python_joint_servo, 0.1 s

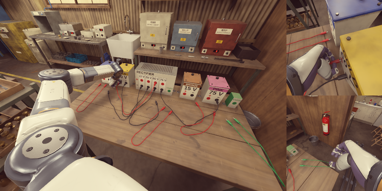R joints 113 66 -89 126 -115 95 -58, 525 -289 302, 42 28 -86, 55 -84 0, 22, tips 15 29 124, 21 65 126, 4 65 125, -12 66 122, -28 68 109. L joints 77 75 -91 74 -121 69 -44, 555 659 36, 51 -5 -86, 41 -87 29, 1, tips 17 -34 106, 19 -56 108, 6 -45 62, -10 -43 56, -22 -42 51. Torso joints 666. Base. Head 39 41. Camera 115 53 546, 59 47 -66, 62 -78 0
right.servo_j([1.975, 1.159, -1.552, 2.197, -2.013, 1.651, -1.016])
right.gripper.move(0.022)
right.move_thumb(0.015, 0.029, 0.124)
right.move_index(0.021, 0.065, 0.126)
right.move_middle(0.004, 0.065, 0.125)
right.move_ring(-0.012, 0.066, 0.122)
right.move_little(-0.028, 0.068, 0.109)
left.servo_j([1.352, 1.303, -1.590, 1.293, -2.106, 1.202, -0.761])
left.gripper.move(0.001)
left.move_thumb(0.017, -0.034, 0.106)
left.move_index(0.019, -0.056, 0.108)
left.move_middle(0.006, -0.045, 0.062)
left.move_ring(-0.010, -0.043, 0.056)
left.move_little(-0.022, -0.042, 0.051)
torso.move(0.666)
base.move(0.000, 0.000, 0.000)
head.move(0.674, 0.719)

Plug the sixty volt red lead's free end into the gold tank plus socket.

right.servo_j([1.974, 1.158, -1.552, 2.195, -2.014, 1.650, -1.017])
right.gripper.move(0.021)
right.move_thumb(0.015, 0.028, 0.124)
right.move_little(-0.027, 0.068, 0.109)
left.servo_j([1.357, 1.278, -1.586, 1.256, -2.090, 1.211, -0.785])
left.gripper.move(0.000)
left.move_thumb(0.019, -0.046, 0.100)
left.move_index(0.021, -0.045, 0.101)
left.move_middle(0.006, -0.045, 0.063)
left.move_ring(-0.010, -0.042, 0.056)
left.move_little(-0.022, -0.041, 0.051)
